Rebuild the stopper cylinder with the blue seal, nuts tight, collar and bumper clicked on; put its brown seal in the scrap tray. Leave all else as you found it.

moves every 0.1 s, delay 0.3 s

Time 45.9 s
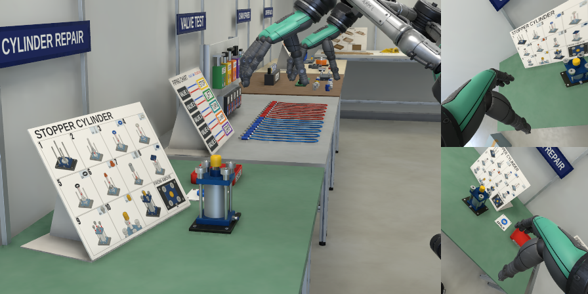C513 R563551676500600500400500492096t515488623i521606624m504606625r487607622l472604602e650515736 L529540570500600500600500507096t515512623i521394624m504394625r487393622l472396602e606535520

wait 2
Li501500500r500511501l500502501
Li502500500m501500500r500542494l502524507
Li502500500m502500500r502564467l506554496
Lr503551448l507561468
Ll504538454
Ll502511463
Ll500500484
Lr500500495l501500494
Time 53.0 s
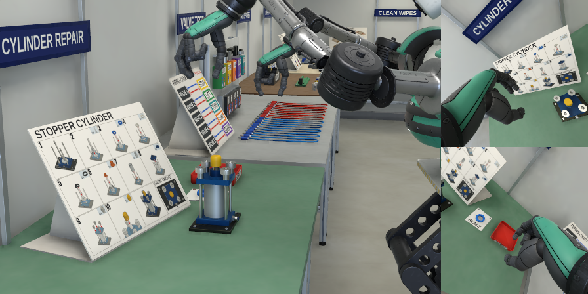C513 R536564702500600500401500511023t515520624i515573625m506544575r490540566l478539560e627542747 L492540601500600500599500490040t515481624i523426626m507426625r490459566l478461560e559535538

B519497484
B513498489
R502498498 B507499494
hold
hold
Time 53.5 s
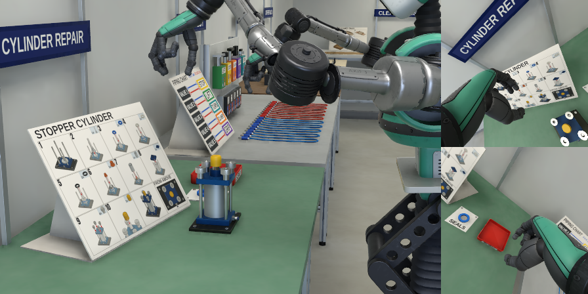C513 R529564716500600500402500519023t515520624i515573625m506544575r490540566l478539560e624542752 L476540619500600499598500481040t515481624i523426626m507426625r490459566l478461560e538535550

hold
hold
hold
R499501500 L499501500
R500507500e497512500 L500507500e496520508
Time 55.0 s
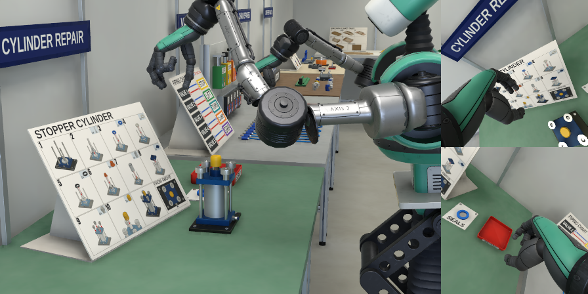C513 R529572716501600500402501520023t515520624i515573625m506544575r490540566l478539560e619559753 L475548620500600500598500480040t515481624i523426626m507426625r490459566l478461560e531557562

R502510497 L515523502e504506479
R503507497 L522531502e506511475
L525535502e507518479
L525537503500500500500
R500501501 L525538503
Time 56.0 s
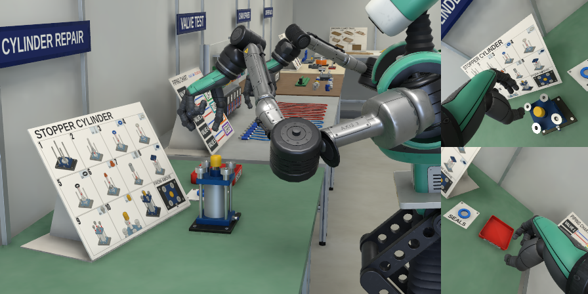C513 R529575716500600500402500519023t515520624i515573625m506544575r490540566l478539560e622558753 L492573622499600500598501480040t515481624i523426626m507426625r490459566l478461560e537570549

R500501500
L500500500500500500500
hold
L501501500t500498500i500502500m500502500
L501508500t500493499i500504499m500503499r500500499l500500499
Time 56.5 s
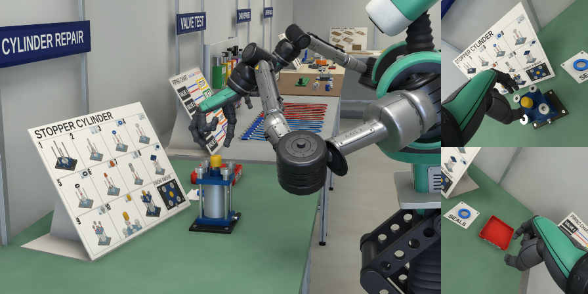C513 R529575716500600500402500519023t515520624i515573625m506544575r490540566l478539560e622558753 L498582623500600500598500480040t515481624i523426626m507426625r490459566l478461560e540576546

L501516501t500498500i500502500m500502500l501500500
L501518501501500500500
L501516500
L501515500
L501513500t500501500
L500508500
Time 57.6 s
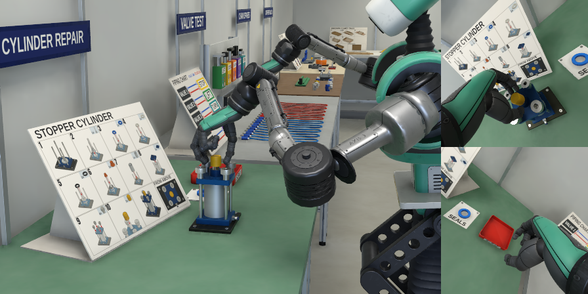C513 R529576716500600500402500519023t515520624i515573625m506544575r490540566l478539560e622558753 L499593623500600500598500480036t515479624i523428626m507428625r490459566l479461560e543581543

Lt500489500i500512500m500512500
Lt500494500i500507499m500505500
Lt500499499i500503499m499500500
Lt501486496i499508497m499505497r500500499l500500499
L500498500t503474490i498514495m499511495r500500497l500500497
L501495500t504466486i497518493m500515493
L500491500i496519493m500513494r500500497l501500497
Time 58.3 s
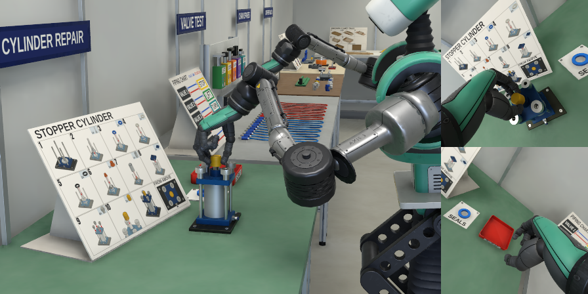C513 R529576716500600500402500519023t515520624i515573625m506544575r490540566l478539560e622558753 L499593623500600500598501480021t515473625i524437626m506437626r490459566l479461560e543581543

L500488500i496520493m499514494r500500497l501499497
L501488500
L501489500r499500497l500500498
L500490500t506468486i496520492r499500497l500500498e497493501
L500491500499500499500
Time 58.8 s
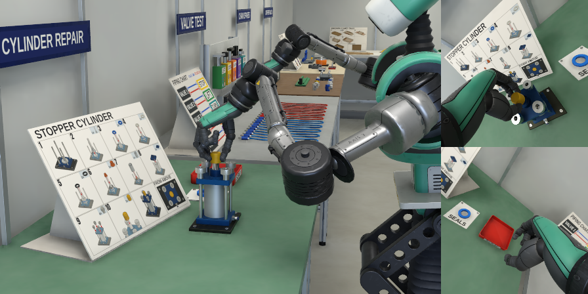C513 R529576716500600500402500519023t515520624i515573625m506544575r490540566l478539560e622558753 L499591623500600500598500480017t514470624i524438626m506439624r491460562l479461556e543580544

L501491500
L501492500t506469487m501512494r500499498l500499499
L500491500
L500492500
Lt505470487i496519492m500511494r500499499l500499499
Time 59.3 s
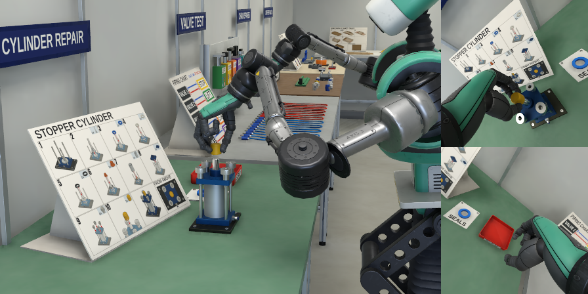C513 R529576716500600500402500519023t515520624i515573625m506544575r490540566l478539560e622558753 L499586623500600500598500480015t514469624i525438626m505440624r490460558l479460553e541577545

Lt505471488m499511495r500498499
hold
Lt505470488
L499500497t505472489i496518493m500510495
L498500483t505477491i496516494m501508496
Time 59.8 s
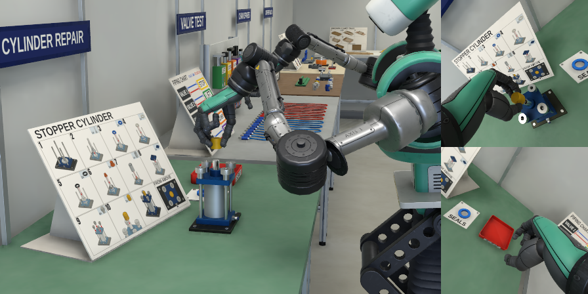C513 R529576716500600500402500519023t515520624i515573625m506544575r490540566l478539560e622558753 L499583623500600500598500480016t515470624i525438626m506440625r490459556l478459551e540576546

L496500467t505480493i497514495m501506497
L494501455501500500500t504483495i497513496m500505498
L494502448t503484495i498513496m500504498
L494506447t502486496i498512496m500503499
L494512449e535490456
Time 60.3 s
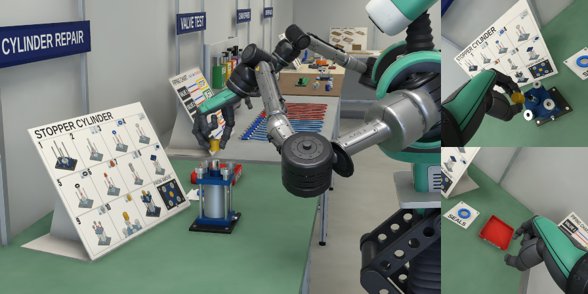C513 R529576716500600500402500519023t515520624i515573625m506544575r490540566l478539560e622558753 L498583616500600500598500480017t516470624i524437626m506440625r490457556l478458551e543576540

L494525457t501487497
L495536463i497511497m500503499
L496543467t502487497m500502499
L496544468
L497544469
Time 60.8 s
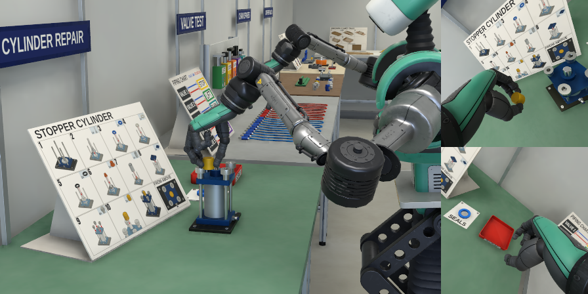C513 R529576716500600500402500519023t515520624i515573625m506544575r490540566l478539560e622558753 L495589590500600500598500480018t516471624i525437626m506440625r490457556l478458551e560573517

L497542471t502488496
L497539477t502488497
L498535485
L499531493
L500526498
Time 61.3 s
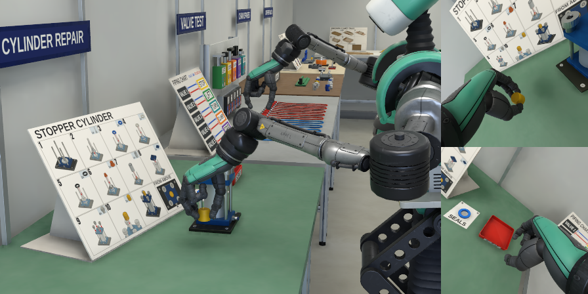C513 R529576716500600500402500519023t515520624i515573625m506544575r490540566l478539560e622558753 L493612573501600500598499480018t516471624i524437626m506439625r490457556l478458551e576566506

L501516500
hold
hold
hold
hold
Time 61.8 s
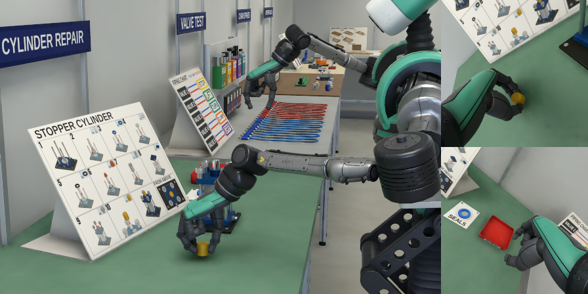C513 R529576716500600500402500519023t515520624i515573625m506544575r490540566l478539560e622558753 L493627569501600500598500480018t516471624i524437626m506439625r490457556l478458551e578567505

hold
L500501500
L500504500
L500505500
L500505500t501488497m500501500
L500504500
L500499500
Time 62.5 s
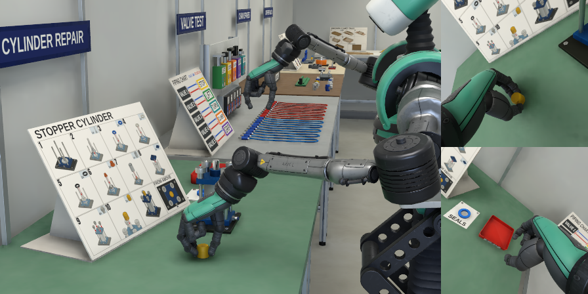C513 R529576716500600500402500519023t515520624i515573625m506544575r490540566l478539560e622558753 L493628569500600500598500480018t516471624i524437626m506439625r490457556l478458551e578568505

hold
hold
hold
hold
hold
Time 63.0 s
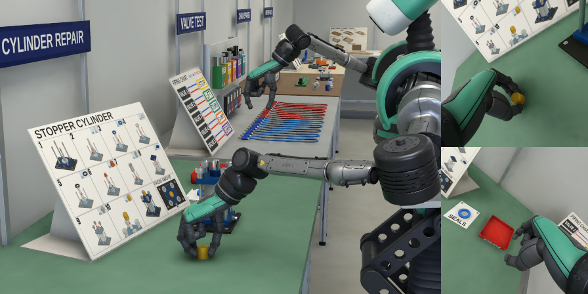C513 R529576716500600500402500519023t515520624i515573625m506544575r490540566l478539560e622558753 L493629569500600500598500480018t515471624i523437626m506439625r490457556l478458551e578568506

Lt501492498i499507498
Lt500498500i500502500m500501500
Lt500501500i500499500m500499500
Lt500501500i500498500m500498500
Lt500502500i499498500m500497500
Lt500502500i499498500m500497500
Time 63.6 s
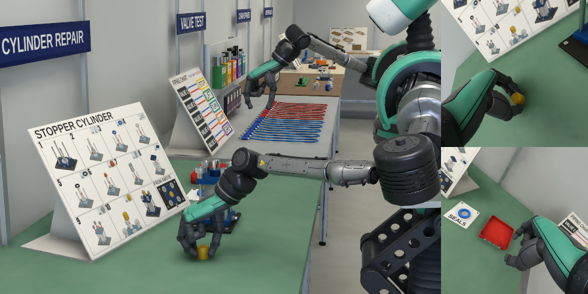C513 R529576716500600500402500519023t515520624i515573625m506544575r490540566l478539560e622558753 L493629569500600500598500480019t514472625i524437627m506439625r490457556l478458551e578568506

Lt500506500i500492499m500492500r500501502l500501501
Lt501508500i500490499m500490500r500503503l501503503
Lt501506500i500492499r500502506l501502505
Li500497500r500501504l500501503
Ll500500502
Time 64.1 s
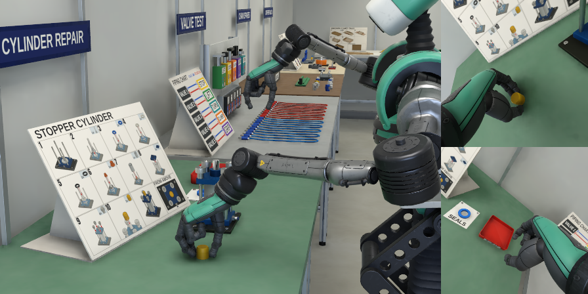C513 R529576716500600500402500519023t515520624i515573625m506544575r490540566l478539560e622558753 L493629569500600500598500480030t514477625i523431626m506432625r490458557l478459552e578568506

Lr500500502l500500502
hold
Lr500500502
L500495500r500500502l501500502
L500485500r500500502
L500476500r500500502
L500474500l500500501
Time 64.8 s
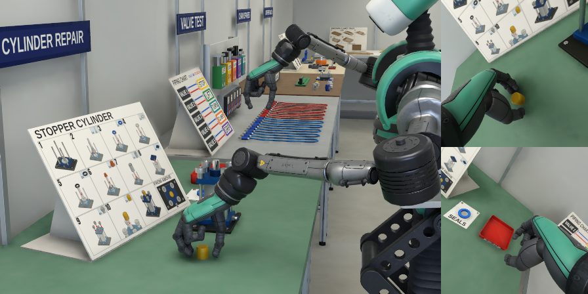C513 R529576716500600500402500519023t515520624i515573625m506544575r490540566l478539560e622558753 L493629569500600500598500480040t515481625i523425626m506426625r490460563l478461557e578568506

L500478500
L500488500
hold
hold
hold
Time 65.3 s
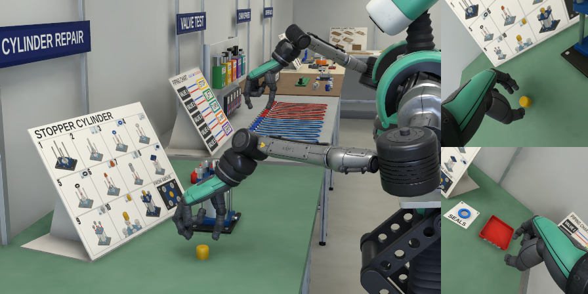C513 R529576716500600500402500519023t515520624i515573625m506544575r490540566l478539560e622558753 L493618569500600500598500480040t515481625i523425626m506426625r490460566l479461559e578564505

Lt500501500i500498500m500501499
Lt499509501i498489501m499513492
Lt500520501i495478501m499527474
Lt500527499i495474498m500528462
Lt501522497i494481496m501515464
Li496490497m501503477
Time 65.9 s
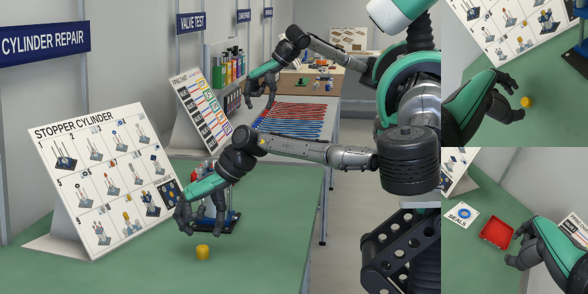C513 R529576716500600500402500519023t515520624i515573625m506544575r490540566l478539560e622558753 L493617569500600500598500480045t515486625i522418627m505434620r490460566l479461559e578564505

Lm501500488
hold
Lt500497501i500502501m500501497
L500489500500506500500t500488502i500507502
L500474500500515501500t500483502i500511502
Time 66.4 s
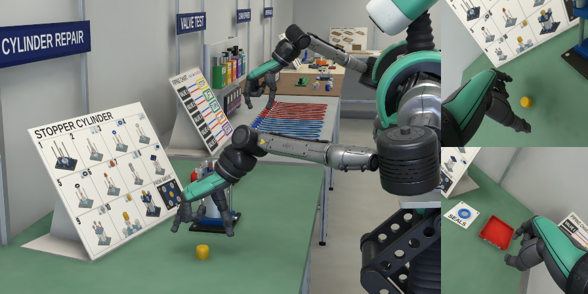C513 R529576716500600500402500519023t515520624i515573625m506544575r490540566l478539560e622558753 L493617569500600500598500480072t516511623i516394624m506456577r490460566l479461559e578564505

L502464504500526501500t500486500i500512501
L504462511500536500500t499491500i499512500
L505465519500543500500t499491499i499510499
L507471526500548500500t500487500i500511500
L508475530501551500500t500487500i500512500
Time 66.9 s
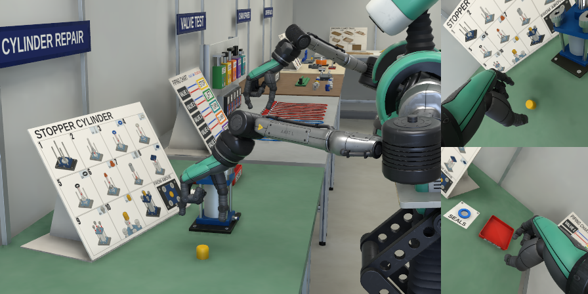C513 R529576716500600500402500519023t515520624i515573625m506544575r490540566l478539560e622558753 L493607571500600499589500453048t516495625i515407626m506457574r490460566l479461559e579560504

L508477531501552499500t500489500i500512500
L509478532500552499500t500502500i500501500
L510480534499551500500t501497499i501505499m500500499r500500499l500500499
L510486534499551500500t500499500i500504500m500499500r500500501l500500501
L510491534500551500500t500496500e460492548
